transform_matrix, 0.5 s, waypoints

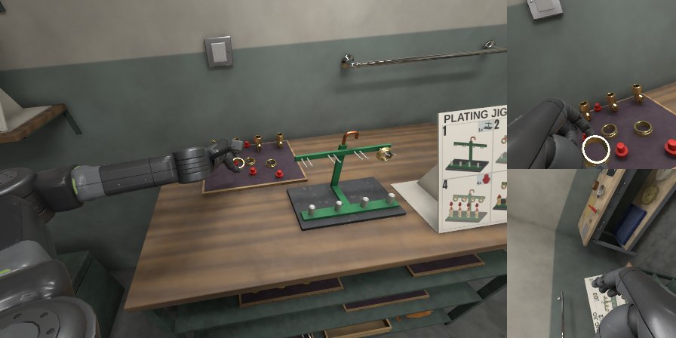R 408 -257 1339, 91 40 10, 40 -81 -43, 96, tips 15 -12 123, 21 106 124, 4 106 125, -13 107 122, -28 104 102. L 534 400 930, 52 -13 -84, -71 -62 -34, 22, tips 15 -21 124, 15 -71 125, 6 -44 63, -10 -42 57, -22 -41 51. Base. Head 33 32. Camera 124 49 1317, 64 46 -61, 54 -84 -6
right matrix: 0.089 0.398 0.913 0.408 -0.431 -0.811 0.395 -0.257 0.898 -0.428 0.099 1.339; gripper: 0.096; thumb: 0.015 -0.012 0.123; index: 0.021 0.106 0.124; middle: 0.004 0.106 0.125; ring: -0.013 0.107 0.122; little: -0.028 0.104 0.102
left matrix: 0.478 -0.705 0.524 0.534 -0.773 -0.621 -0.130 0.400 0.417 -0.343 -0.842 0.930; gripper: 0.022; thumb: 0.015 -0.021 0.124; index: 0.015 -0.071 0.125; middle: 0.006 -0.044 0.063; ring: -0.010 -0.042 0.057; little: -0.022 -0.041 0.051
base: 0.000 0.000 0.000
head: 0.572 0.565

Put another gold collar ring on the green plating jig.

right matrix: 0.089 0.398 0.913 0.408 -0.431 -0.811 0.396 -0.258 0.898 -0.429 0.099 1.339
left matrix: 0.273 -0.800 0.535 0.506 -0.950 -0.310 0.021 0.290 0.149 -0.514 -0.845 0.969; gripper: 0.008; thumb: 0.016 -0.034 0.122; index: 0.017 -0.058 0.122; middle: 0.006 -0.045 0.062; ring: -0.010 -0.043 0.056; little: -0.021 -0.041 0.051
head: 0.570 0.564
